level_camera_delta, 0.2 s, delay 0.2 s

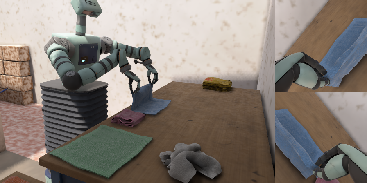R -20 300 1176, -12 99 5, 93 12 -33, 3, tips 13 32 105, 18 48 105, 3 47 105. L 92 298 1405, -10 99 6, -84 -12 52, 4, tips 13 -30 105, 18 -46 105, 4 -48 105. Base. Camera 1214, 0 25 97, 100 -1 0

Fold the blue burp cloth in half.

R534506483503500508499t501501500i500499500m500500500 L533507484505500508497t500498499i500503500m500500500 B500500500
